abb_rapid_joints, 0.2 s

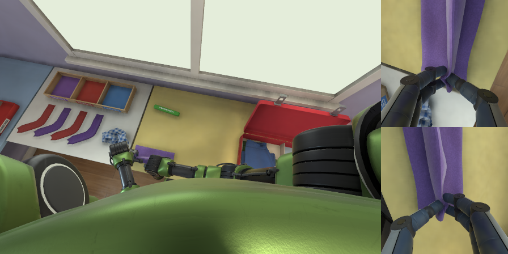R joints -72 3 74 11 -77 87, 245 129 49, 47 -15 -87, 83 -27 49, 0, tips 0 -10 143, 12 5 146, -12 6 147. L joints 21 -22 98 -14 -88 -35, 303 308 49, 38 -5 -92, -88 28 -38, 0, tips 0 11 144, 12 -5 147, -12 -3 147. Torso joints 761. Base. Head -6 69. Camera 87 -4 1001, 36 -4 -93, -10 -100 0
T_ROB_R: MoveAbsJ [-71.9,2.9,74.4,10.9,-77.4,87.3], vmax, fine, tool0;
T_ROB_R: g_MoveTo 0.0;
T_ROB_R: Set_thumb [0.0,-10.5,143.3];
T_ROB_R: Set_index [11.5,5.2,146.3];
T_ROB_R: Set_middle [-11.5,5.8,147.1];
T_ROB_L: MoveAbsJ [21.2,-22.4,98.4,-13.6,-88.3,-35.1], vmax, fine, tool0;
T_ROB_L: g_MoveTo 0.0;
T_ROB_L: Set_thumb [0.0,11.4,144.0];
T_ROB_L: Set_index [11.5,-4.6,146.8];
T_ROB_L: Set_middle [-11.5,-3.5,147.4];
Set_torso [761.5];
Set_base [0.0,0.0,0.0];
Set_head [-5.6,68.8];

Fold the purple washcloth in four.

T_ROB_R: MoveAbsJ [-72.2,3.2,73.0,11.0,-76.3,87.3], vmax, fine, tool0;
T_ROB_R: Set_thumb [0.0,9.1,133.6];
T_ROB_R: Set_index [11.5,-12.2,136.9];
T_ROB_R: Set_middle [-11.5,-13.2,136.9];
T_ROB_L: MoveAbsJ [21.4,-22.3,97.4,-13.7,-87.3,-35.1], vmax, fine, tool0;
T_ROB_L: Set_thumb [0.0,-10.6,133.1];
T_ROB_L: Set_index [11.5,13.9,136.5];
T_ROB_L: Set_middle [-11.5,18.0,136.0];
Set_base [0.1,0.0,0.0];
Set_head [-5.5,68.8];
